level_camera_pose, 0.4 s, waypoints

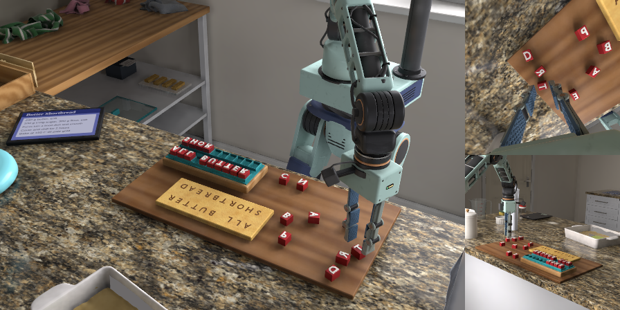R 236 724 800, 0 100 0, -56 0 83, 34. Base. Camera 785, -1 55 83, 100 2 0
R559681450500600500444500583034 B500500500

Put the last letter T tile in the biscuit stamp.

R559686450500600500444500583034
